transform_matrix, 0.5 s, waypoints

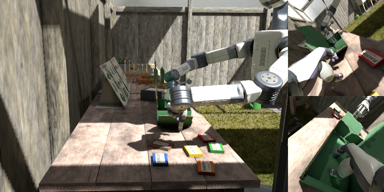R 561 -64 17, 1 0 -100, 10 100 0, 42, tips 15 19 124, 24 76 125, 6 76 125, -10 40 65, -21 39 58. L 593 303 78, -3 -35 -94, 9 93 -35, 50, tips 15 -15 124, 24 -80 125, 6 -80 125, -10 -40 65, -22 -39 59. Base. Camera 789 1378 428, -4 -98 -21, -100 4 0
right matrix: -0.995 0.099 0.005 0.561 0.099 0.995 0.001 -0.064 -0.005 0.001 -1.000 0.017; gripper: 0.042; thumb: 0.015 0.019 0.124; index: 0.024 0.076 0.125; middle: 0.006 0.076 0.125; ring: -0.010 0.040 0.065; little: -0.021 0.039 0.058
left matrix: -0.995 0.094 -0.032 0.593 0.099 0.933 -0.346 0.303 -0.003 -0.347 -0.938 0.078; gripper: 0.050; thumb: 0.015 -0.015 0.124; index: 0.024 -0.080 0.125; middle: 0.006 -0.080 0.125; ring: -0.010 -0.040 0.065; little: -0.022 -0.039 0.059
base: 0.000 0.000 0.000

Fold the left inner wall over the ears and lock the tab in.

right matrix: -0.995 0.099 0.000 0.560 0.099 0.995 -0.002 -0.067 -0.001 -0.002 -1.000 0.003; gripper: 0.045; thumb: 0.015 0.018 0.124; index: 0.024 0.076 0.126; middle: 0.006 0.077 0.125; little: -0.021 0.040 0.059
left matrix: -0.995 0.093 -0.033 0.595 0.098 0.934 -0.344 0.302 -0.001 -0.345 -0.938 0.048; gripper: 0.053; thumb: 0.015 -0.013 0.124; index: 0.024 -0.081 0.125; middle: 0.006 -0.081 0.125; ring: -0.010 -0.040 0.066; little: -0.021 -0.039 0.060
